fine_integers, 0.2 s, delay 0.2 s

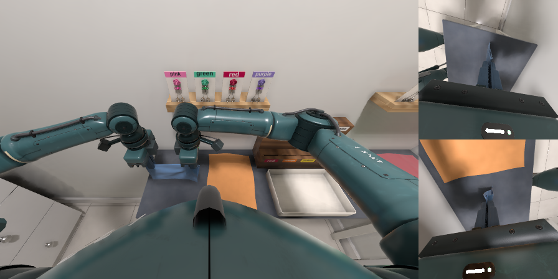R 375 58 116, 0 0 -100, -100 1 0, 3. L 374 205 119, 1 -1 -100, 100 0 1, 3. Base. Head 0 48. Camera 108 0 544, 67 0 -74, 0 -100 0
37511,5800,11605,-22035,22351,33,271,37407,20461,11893,22037,22124,22,293,0,0,0,4,8359

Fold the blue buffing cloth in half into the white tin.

36846,5775,15415,-22059,22374,-7,0,36756,20560,15630,22058,22160,47,0,-2,-2,0,-6,8333
